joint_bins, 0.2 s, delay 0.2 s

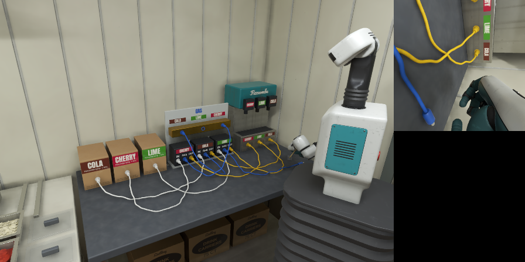R joints -49 73 112 -4 -76 69, 243 -596 66, -34 -63 -70, 88 -48 0, 11, tips 17 28 106, 18 65 108, 7 44 74, -10 41 66, -21 39 60. Torso joints 393. Base. Camera -40 924 753, 53 -77 -35, -82 -57 0

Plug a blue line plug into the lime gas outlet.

136 116 125 122 129 117 30 128 128 128 128 128 128 128 128 128 128 128 128 128 128 128 128 128 128 128
